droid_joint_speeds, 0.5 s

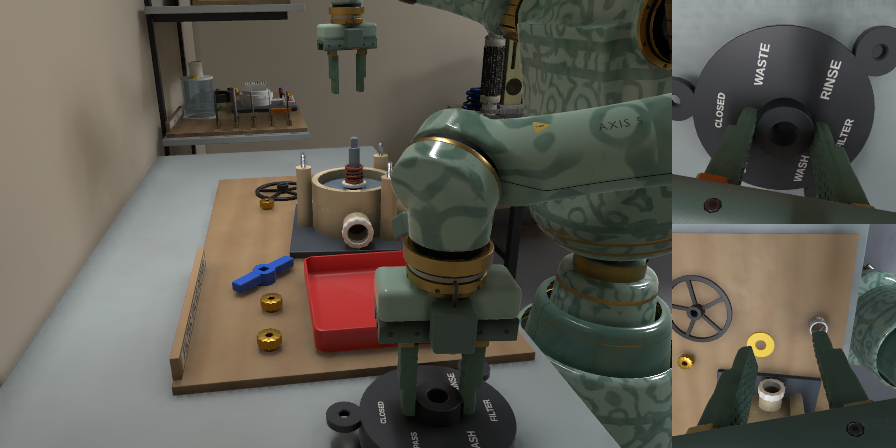R joints 125 56 -104 113 -112 110 97, 462 -261 220, -1 -1 -100, -97 -24 1, 44. L joints 82 72 -82 88 113 -95 -52, 489 482 48, 0 -1 -100, -99 11 0, 41. Torso joints 251. Base. Camera 621 858 372, -11 -92 -37, -99 12 -2

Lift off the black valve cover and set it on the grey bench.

[0.00, 0.00, 0.00, -0.01, 0.00, 0.00, 0.00, 0.60, -0.02, -0.02, 0.00, -0.02, -0.01, 0.02, 0.00, 0.47, 0.000, 0.000, 0.000, 0.000]
